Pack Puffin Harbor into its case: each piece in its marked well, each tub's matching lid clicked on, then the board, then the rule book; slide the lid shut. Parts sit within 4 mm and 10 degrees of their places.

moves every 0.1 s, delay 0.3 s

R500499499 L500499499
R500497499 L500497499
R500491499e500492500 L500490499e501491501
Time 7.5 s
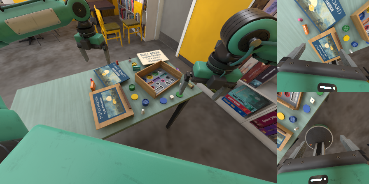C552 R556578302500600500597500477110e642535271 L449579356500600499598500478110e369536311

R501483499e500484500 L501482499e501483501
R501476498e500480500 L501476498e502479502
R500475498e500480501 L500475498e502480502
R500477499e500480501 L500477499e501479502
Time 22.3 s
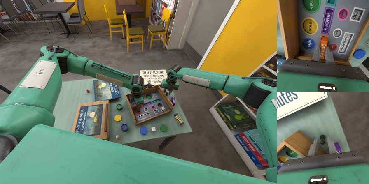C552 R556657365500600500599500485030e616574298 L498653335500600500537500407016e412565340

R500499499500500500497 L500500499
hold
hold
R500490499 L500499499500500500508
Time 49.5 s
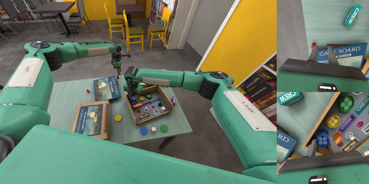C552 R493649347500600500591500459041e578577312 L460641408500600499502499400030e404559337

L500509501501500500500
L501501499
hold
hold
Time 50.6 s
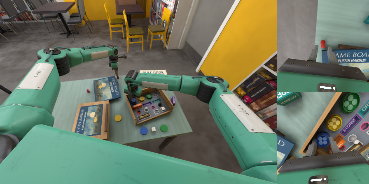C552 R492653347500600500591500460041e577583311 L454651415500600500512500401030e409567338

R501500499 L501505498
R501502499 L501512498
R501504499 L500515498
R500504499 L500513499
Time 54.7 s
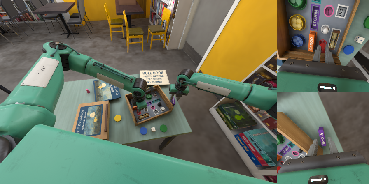C552 R565651347500600500599500484033e632576285 L501651325499600499537500407014e416562341

L499499499
hold
hold
R499498499 L499499499
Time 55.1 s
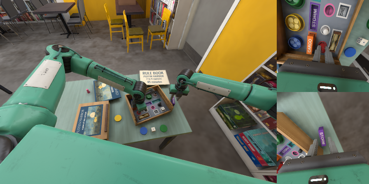C552 R565651347500600500599500484033e632576285 L501654325500600499538500407014e416564341

L498499500
hold
R499499499
hold
hold
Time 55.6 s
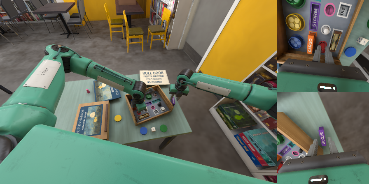C552 R565651347500600500599500484033e632576285 L501653325500600499538500407014e416564341

R500506499 L500501499
R500512499 L500503499
R499515500 L500504499
R499514500 L500504499e502500501
R499510499 L500504499
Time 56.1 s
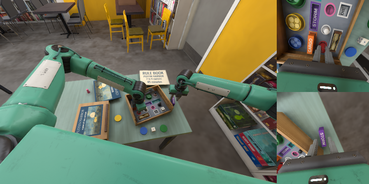C552 R565653347500600500599500484033e631576285 L501654325500600499538500407014e416564341

R500504499500500500481 L500503499
L500503499
L499504499
hold
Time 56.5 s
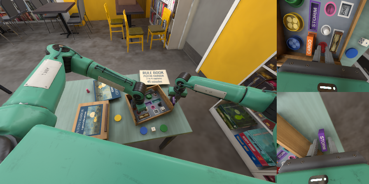C552 R565657348500600500599500484033e630579285 L501655325500600499538500407014e417564341

hold
hold
hold
hold
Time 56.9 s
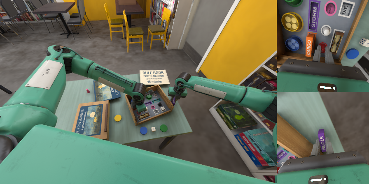C552 R565658348500600500599500484016e630579285 L501657325500600499538500407014e417565341

R500490499 L500499499500500500509
R499478499
R496460499
R492447498 L499498499
R483447497500503500500 L499490499
R475455497500508500500 L498480499
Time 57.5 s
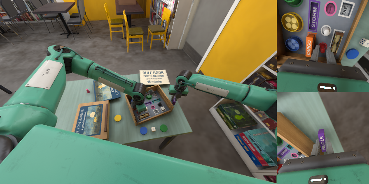C552 R565651347500600500599500484016e631577285 L501657325500600499538499407023e417565341

R472472497500516500500 L493464502
R472489497500523500500e491499509 L483454507e477470494
R468502496500527500500e479504517 L467460515
R463509496499528500500e475508519 L453475521500500500508
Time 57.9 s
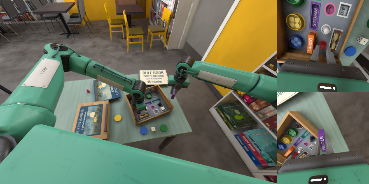C552 R556630347500600501597500476016e630568288 L500650325500600499538499407023e416563341

R458512495500528500500e471511520 L445491524
R456514495500528500500 L442500526
R455518495500528500500 L442504526
R456521495500527500500 L442504526e458501469
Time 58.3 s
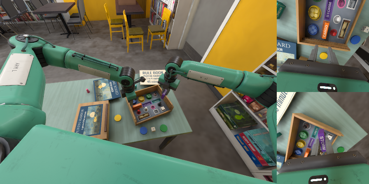C552 R542632346500600500579500439016e622569295 L484636333500600500538499407031e399552335

R463526495501523501500 L442504526
R473529496501518501500 L443503526
R486527497500511501500 L443503526
R496521498 L444503526e478503475
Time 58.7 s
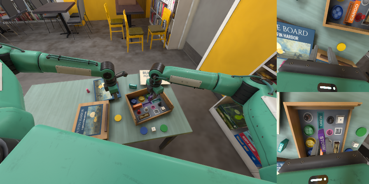C552 R523641344500600500549500413016e608575303 L459638345501600499537499407031e377552321

R500512499 L444503526e482501478
L444503526e485503481
L444503525e488502483
L444505524
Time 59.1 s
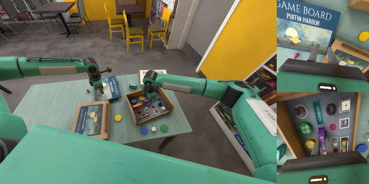C552 R517652343500600500536500407016e601583305 L434640357501600499537499407031e363554308

L447510525
L454516522
L471520513
L488518505
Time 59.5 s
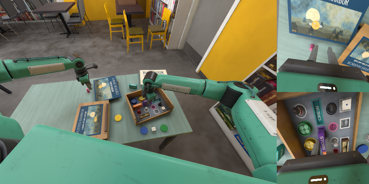C552 R517652343500600500536500407016e601583305 L409642369501600499538499407031e357555299

L498510500
hold
R501499499
hold
